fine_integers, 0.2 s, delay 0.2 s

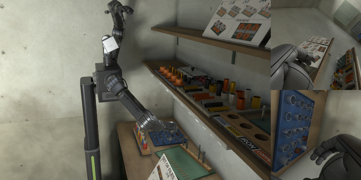R 527 -137 959, 76 27 -59, -38 92 -7, 33, tips 13 17 104, 20 62 106, 5 62 105, -8 34 55, -18 33 50. L 182 -84 1789, 30 -53 -80, -18 79 -59, 81, tips 13 10 103, 18 -89 104, 3 -90 105, -11 -90 102, -24 -88 86. Base. Camera -72 -1580 1816, 19 93 -32, 98 -20 -2
52730,-13689,95873,-4670,21556,1410,3274,1291,1679,10427,1990,6233,10555,538,6194,10508,-822,3378,5529,-1814,3318,4974,18166,-8412,178870,-3952,27497,-8708,8060,1262,1034,10330,1774,-8903,10426,335,-8952,10525,-1054,-9011,10210,-2366,-8787,8575,0,0,0

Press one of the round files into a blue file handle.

56150,-13782,92432,-1309,21073,513,3251,1304,1687,10428,2004,6240,10484,535,6149,10512,-822,3379,5536,-1791,3322,4941,18113,-8380,178875,-3955,27497,-8723,8060,1262,1034,10330,1774,-8902,10426,335,-8952,10525,-1054,-9011,10210,-2366,-8786,8575,-15,-1,-1
